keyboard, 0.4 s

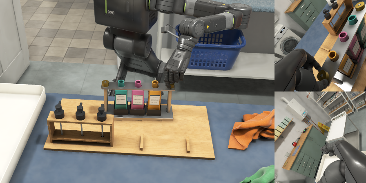R -408 396 1276, 15 18 -97, -98 17 -12, 96, tips 15 -12 123, 21 106 124, 4 106 125, -13 107 122, -28 104 102. L 152 764 1114, 0 100 0, 53 -1 85, 9, tips 16 -30 124, 15 -64 125, 7 -44 64, -10 -41 57, -22 -41 52. Base. Camera 933, 2 59 81, 100 -3 0

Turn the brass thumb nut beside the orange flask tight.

L> e11 x9 middle 0 -1 -1 little 0 -1 -1
